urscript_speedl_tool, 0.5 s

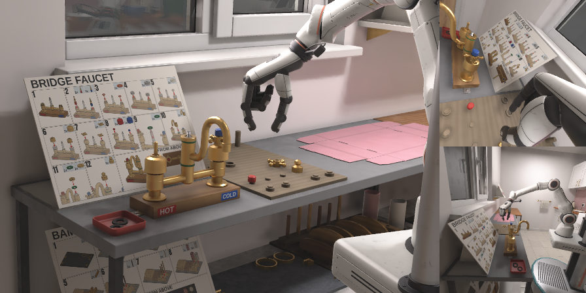R 129 421 1807, -1 100 -1, -100 -1 7, 21, tips 22 35 177, 22 94 178, 9 62 106, -14 57 94, -31 56 84. Base. Camera 559, 1 26 97, 100 -4 0

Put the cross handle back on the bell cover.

speedl(in_tool([-0.123, -0.084, 0.078, 0.00, 0.00, 0.00]), a=5)
rq_move(229)
set_thumb([-0.001, -0.002, 0.000])
set_index([-0.001, 0.000, 0.000])
set_middle([0.000, 0.000, -0.001])
set_ring([0.000, 0.001, 0.003])
set_little([0.000, 0.000, 0.000])
set_base([0.000, 0.000, 0.000])
